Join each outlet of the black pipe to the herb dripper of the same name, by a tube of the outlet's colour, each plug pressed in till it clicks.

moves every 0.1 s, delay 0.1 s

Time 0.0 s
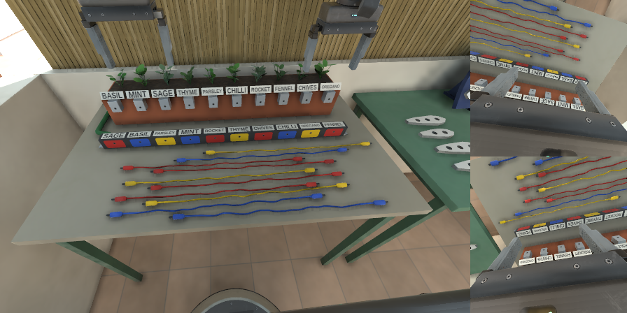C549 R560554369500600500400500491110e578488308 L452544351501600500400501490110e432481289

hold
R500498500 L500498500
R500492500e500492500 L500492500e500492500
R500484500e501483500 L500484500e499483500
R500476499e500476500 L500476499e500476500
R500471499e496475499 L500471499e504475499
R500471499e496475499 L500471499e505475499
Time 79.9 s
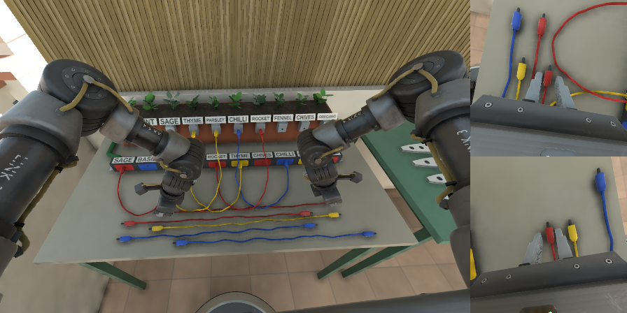C549 R587656333548588503508500400025e590546329 L437656323452588498495500600025e433546320

R501511500e502513500 L499512499
Re506510499
hold
L501500500
hold
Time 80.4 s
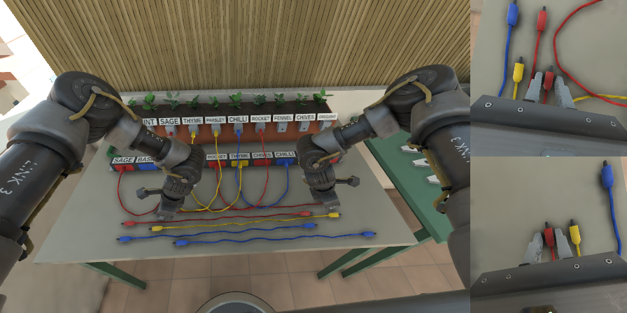C549 R587660333548588504508500400025e592552329 L436660323452588498495500600025e433551321

R499500500500500500475 L500500500500499500475
hold
hold
hold
hold
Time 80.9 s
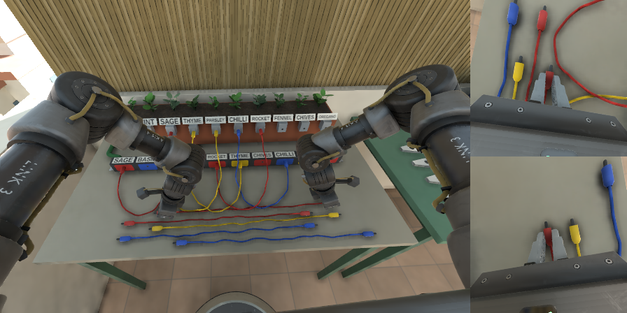C549 R587660333548588504508500400014e591552329 L436660323452588497494500600014e433551321

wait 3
R499493498 L501492498
R498483495 L503482496
R495469492 L506468492e500470499
R493459489 L508457489e502462497
R491450488e496457497 L509448488500501500500e501455494
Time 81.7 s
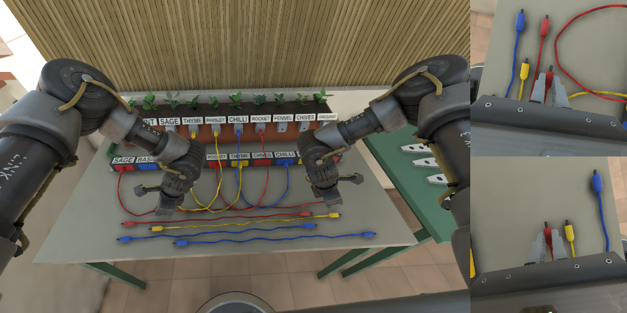C549 R586652330547588504508500400013e592548329 L438652321453588498495500600013e433546320

R492448488500498499500e492450494 L511446489500503500500e501455493
R494450496501493499500e494452492 L518450497501508500500e516451489
R496456505503487500500e500459489 L529457505502513500500e533452486
R498465517504483501500 L541466513503517500500e541463486
R500470525504481501500 L550472517504519500500e542475487
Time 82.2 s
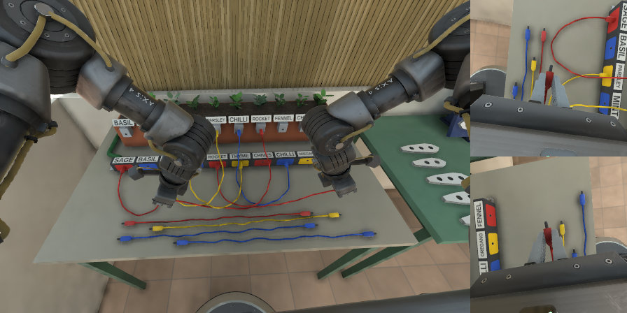C549 R583628329547588512520503402013e591526326 L448628320453588506508497600013e439522316

R499474529504481501500 L553477519505519500500e540482487
R496474530504481501500 L553479519505520499500e537484486
R495474530504481502500 L553479518504520498500e533485485
R496473529504481502500 L553478517504520498500e530486485
R498474529504481503500 L554478518504519498500e527487485
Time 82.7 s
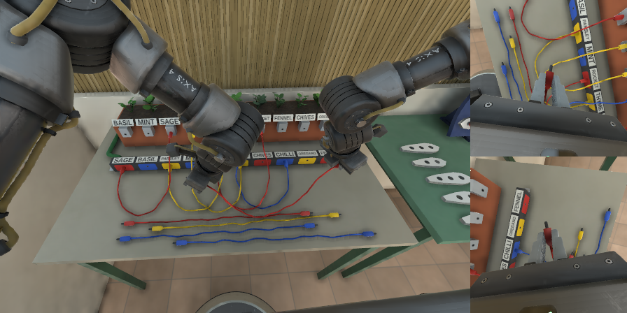C549 R581615343537587532550510414013e598514319 L474616328460587527540490591013e458512309

R497475530504481503500 L555479518504520497500e523492488
R497478532504481503500e533502482 L555479518504520497500e515499494
R495482534503481503500 L554480518504520497500e510509501
R495489536503480503500 L555486520504520497500e508520507
R495498537503480504500e530523490 L554495523504520496500e507528511
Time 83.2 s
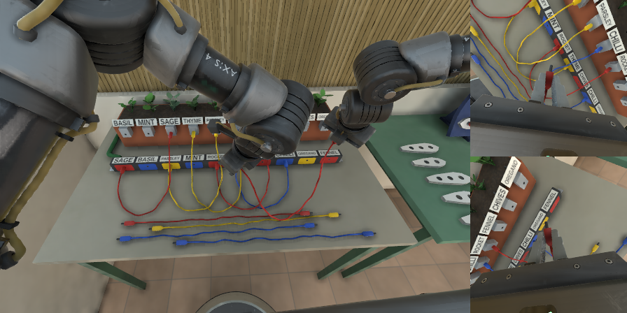C549 R579604359520587546574517435013e613513310 L501606337476587544567483572013e468510305

R497509535503480504500e531537494 L545514525503520496500e505533512
R498518532503481504500e528541495 L534533526503519496500
R498525528502481504500 L521547525503520496500
R496528525502481504500 L511552523503520495500e482542519
R495529523502480504500 L505555521502520495500e470554523
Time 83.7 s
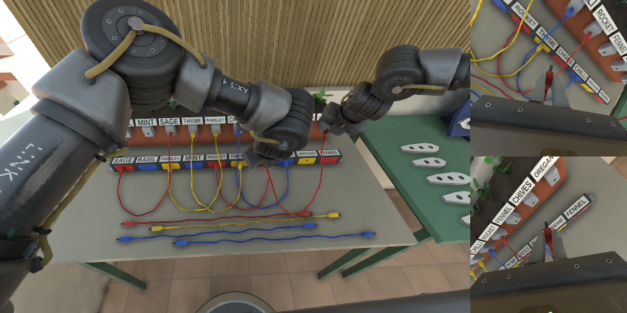C549 R578611375498585552590524463013e625527307 L519618349497585553586475544013e470525310

R496529522502481505500 L504556520501520495500e465561522
R497530521501481505500 L504557520501520495500
R497531521501481505500 L507556519501519495500e469555510
R497532522500483504500 L513550516501516496500e481550504
R497533522500486503500 L518542513501513496500e492548499
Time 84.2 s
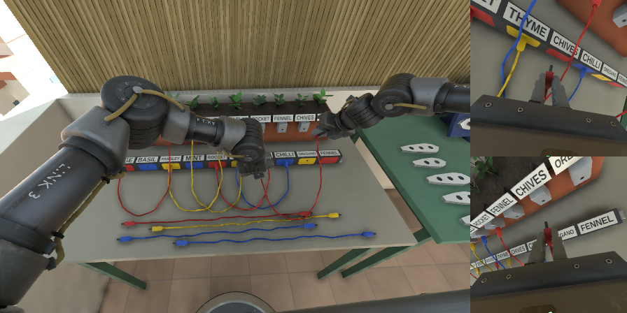C549 R577625386475583550595532494013e629540307 L523645359521583551594468514013e456552318

R498528519500491502500 L521527509501508497500e505532496
R499521513 L520513504e512518495
R499510506 L514503499500501500500
R500504501 L506501498
hold
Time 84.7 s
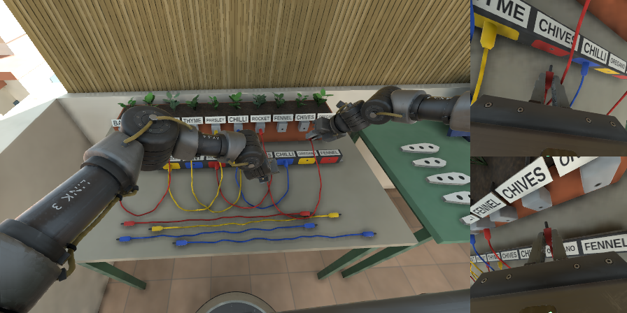C549 R576635394468582547594534504013e624548312 L531654363528582549594466505013e458565317

hold
hold
hold
R498500503 L498500504
R497500508 L497500509
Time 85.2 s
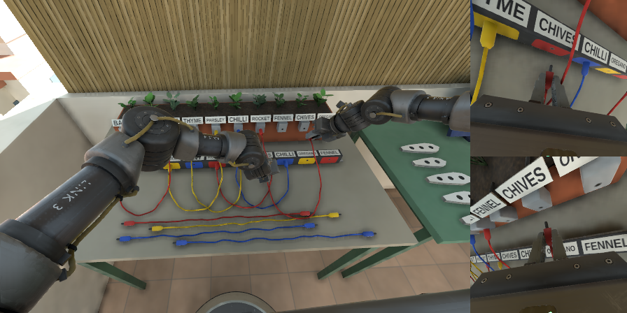C549 R577635394468583547594534504013e624548312 L531654363528582549594466505013e459566317

R496500512499499500500 L495500513
R496501514 L496501514
R497501514 L497500514
R499500513 L499500513
R499499512 L500499512
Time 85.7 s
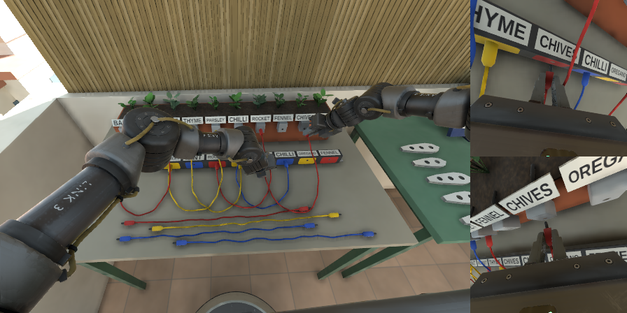C549 R575636400468583545594534505013e620549316 L529654369528582549594466505013e459566317

R500499512 L500499511
R499499513 L499499512
R499499515 L499499515
R499500515 L499500515
R499500516 L500500516
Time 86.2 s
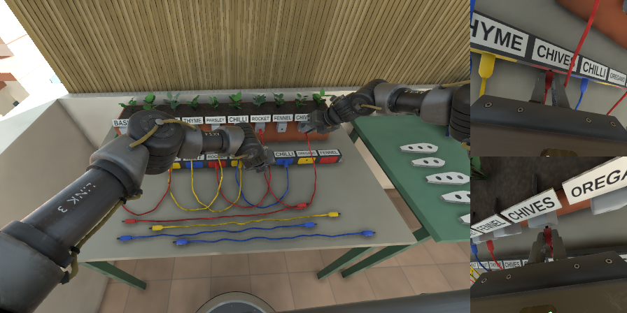C548 R575636404468584544594534505013e615551320 L529654374528583548594466505013e461567317

L500500515502499499500
hold
R500500507 L500499507
R500500503 L500499503
R500500500 L500499500
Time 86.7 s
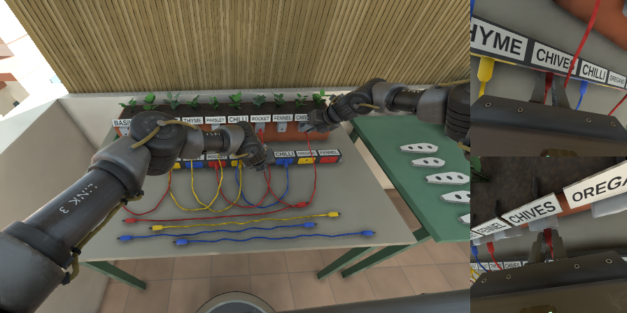C548 R575636405468584544594534504013e614551321 L529654375528583548594466505013e461568317

R500500498 L500499498
hold
L499499498
hold
hold
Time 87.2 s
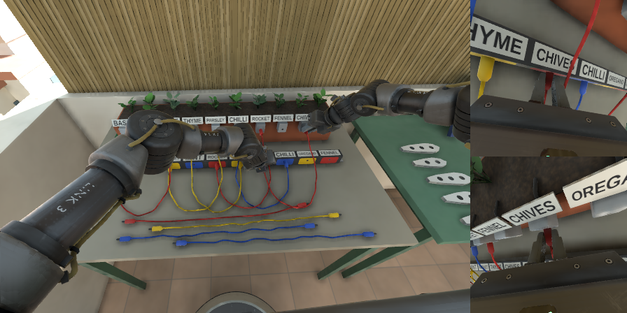C549 R575636404468583546594534504013e616550318 L529654373528582549594465505013e460567316

R499500499500500500516 L499499499500500500516
R499500500
hold
R500497500 L499497499
R502492497 L498492499
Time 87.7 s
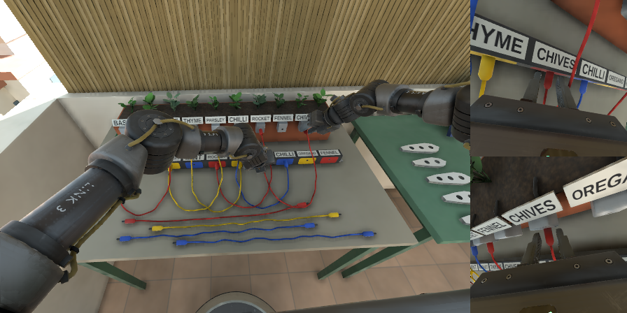C549 R575636404468583546594534504029e616551318 L529654373528582549594465505029e460567316

R504485493500501500500 L496484497500499501500
R506480484500506499500e516481488 L492471494500494502500
R507478476500511498500 L488462491499489502500
R507482470500515496500 L483459488499485503500
R505489468500518496500 L478462485499482504500e502471501
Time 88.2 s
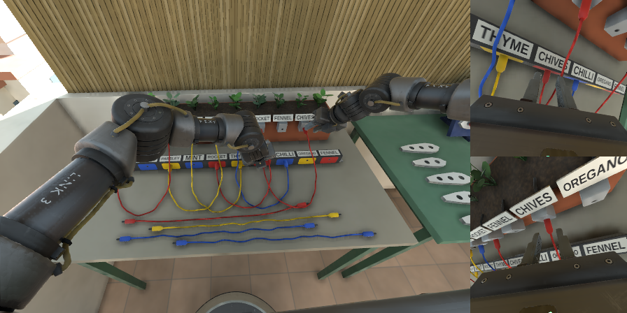C549 R577628397474583549594532495029e621544314 L525642371522583551593467514029e457560318

R503496468499519496500 L472470481499481505500e503474499
R502501468499519496500 L466478477498480505500
R501503467498519496500 L461487474498480504500e497486501
R500504466498519496500 L459494473498480504500e498482499
R500504466498519496500 L458499472498481504500e502477498
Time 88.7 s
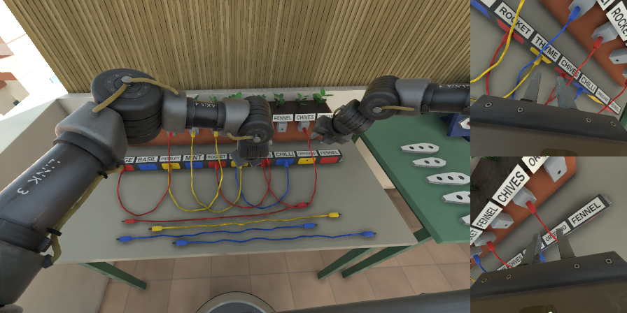C549 R579627381496585552590526464029e625540310 L510630360499585553586474544029e456548318

R500505465497519496500 L458502471497480504500e505477497
R501505465497519496500 L458503470497480504500e506477496
R500505465497520496496 L458503470496480504496e504478496
R500505465497520496500 L458502470496480504500e505477495
R500504465496519496500 L458502470496480504500e504478495
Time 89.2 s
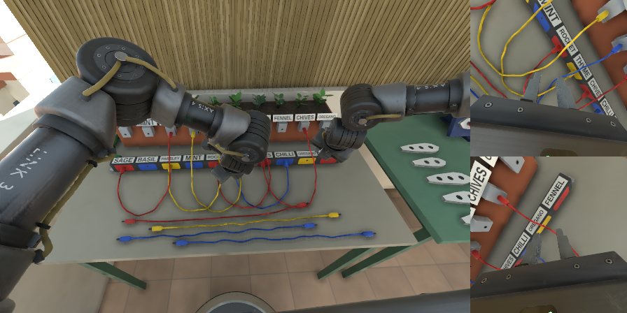C549 R579629365516586548577520439029e617537316 L492631348480586546570480568029e457537317

R500504464496519496500e463486517 L458502469496480503500e503478495
R501505463496520497500e461484516 L459502469496480503500e499480496
R500506464496520497500e459483515 L459502469495480503500e492488499
R500508464495520497500e463490513 L459503468495480502500e486495502
R499510464495520497500e465495511 L459505468495480502500e485494502
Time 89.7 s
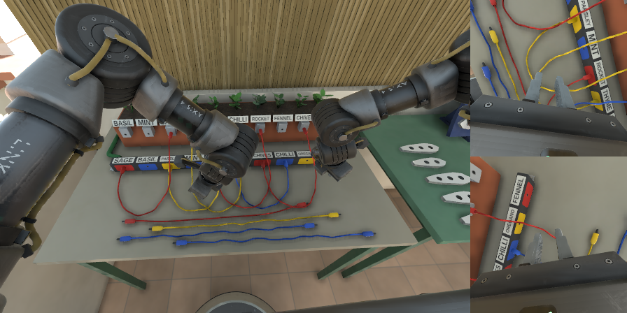C549 R579631348534587535554513417025e601531324 L472631333462587532545487588025e457528315

R499513465495520498500e468498510 L461508469495480502500e485496502
R499516466495520499500e473504509 L463512469495480501500e481505504
R500517467495519499500 L465517471495480501500e477514507
R499519469495518499500 L467523473495481501500
R498520473496516499500 L472525477496483500500
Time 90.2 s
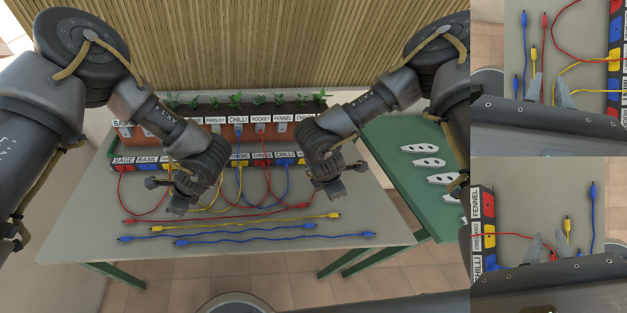C549 R579638331545588515523505403025e587532329 L453636318453588510513495599025e447529317

R498518479497512500500 L479522482497488500500
R499515484498508500500 L486517488498494500500
R500509490 L493509493
L498503497500499500500
hold
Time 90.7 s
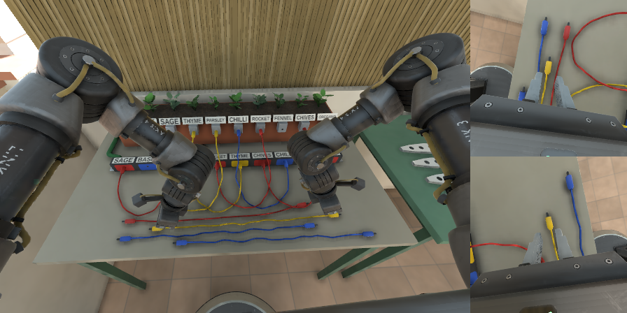C549 R579645321548588502505500400025e584540330 L443646310452588498495500600025e439538320

hold
hold
R504503500 L495503500
R510508500500499500500 L490508500
R516516501 L485516500500499500500
R519523501500498500500 L483523500500498501500
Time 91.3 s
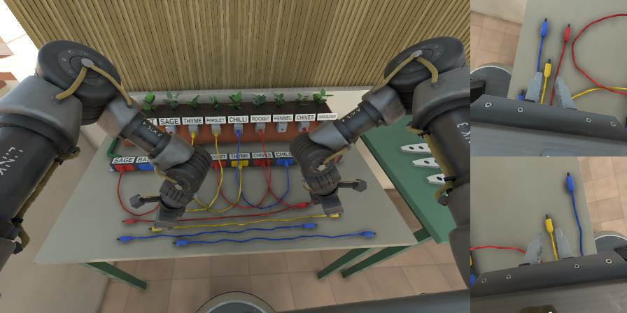C549 R581648321548588503506500400025e585541330 L441648310453588498495500600025e438539320

R516525501 L485525500500498501500
R509524500500498500500 L491523499
R503519500 L496519499
R501514499e495510502 L499514500
R500508500e496504502 L500508500
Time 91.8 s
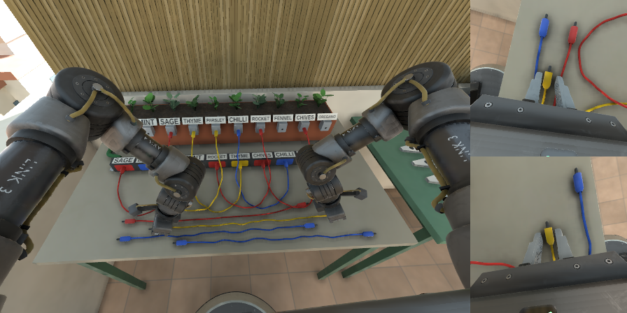C549 R587659321548588504508500400025e590551330 L436659309452587496493500600025e434549321

Re499502501
hold
hold
L500502500499499499500
R500500500500500500475 L500502500499499499475
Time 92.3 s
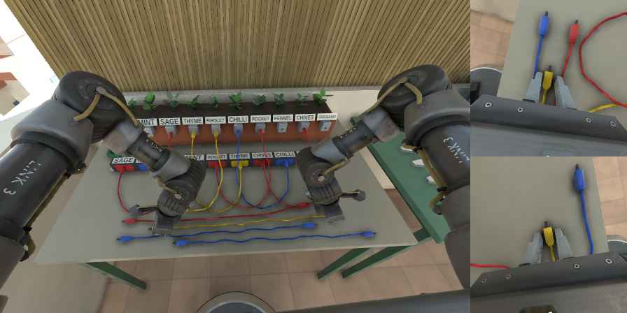C549 R587660321548588504508500400025e589552330 L436660310451587497493499600025e434551321

hold
hold
L500501499
hold
hold
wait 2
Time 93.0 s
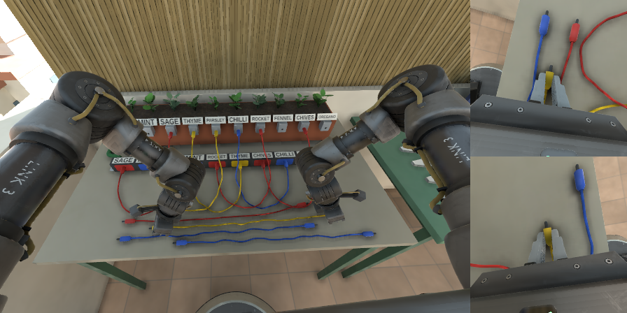C549 R587660321548588504508500400013e589552330 L436660310452588496492500600014e434551321

R499493500e500499500 L501494499e503493500
R497484500e499487500 L502486500
R496470500e500474499 L504471500
R495460499e499463498 L505460500
R494452499 L505452500
R493449499 L506449500
